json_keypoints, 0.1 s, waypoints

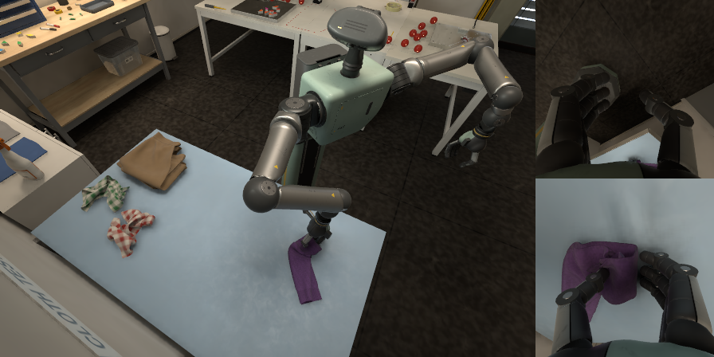R 362 -292 825, 3 -17 -98, -16 97 -17, 44, tips 0 -32 145, 23 30 147, 0 30 147, -23 30 147. L 406 421 994, 0 0 -100, 97 -23 0, 43, tips 0 31 145, 23 -30 146, 0 -30 147, -23 -30 147. Base. Camera 649 -659 1824, -53 29 -80, 48 88 0
{"right": {"points": [358.5, -271.8, 943.1, 367.3, -323.6, 830.5, 356.9, -261.1, 819.3], "thumb": [0.0, -31.7, 145.1], "index": [23.0, 29.8, 146.9], "middle": [0.0, 30.4, 146.8], "ring": [-23.0, 30.1, 146.7]}, "left": {"points": [405.6, 420.7, 1114.1, 436.8, 413.5, 994.2, 375.0, 428.0, 994.1], "thumb": [0.0, 31.4, 145.0], "index": [23.0, -29.6, 146.3], "middle": [0.0, -29.8, 146.8], "ring": [-23.0, -29.7, 146.5]}, "base": [0.0, 0.0, 0.000]}

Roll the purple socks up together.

{"right": {"points": [359.7, -273.5, 940.9, 367.8, -323.8, 827.7, 357.5, -261.7, 817.3], "thumb": [0.0, -31.6, 144.1], "index": [23.0, 30.1, 146.9], "middle": [0.0, 29.9, 146.8], "ring": [-23.0, 30.3, 146.9]}, "left": {"points": [405.5, 420.2, 1114.4, 437.0, 412.8, 994.5, 374.5, 427.4, 994.4], "thumb": [0.0, 32.4, 144.3], "index": [23.0, -29.8, 146.3], "middle": [0.0, -29.6, 146.1], "ring": [-23.0, -29.4, 146.0]}, "base": [-0.1, -0.1, 0.000]}
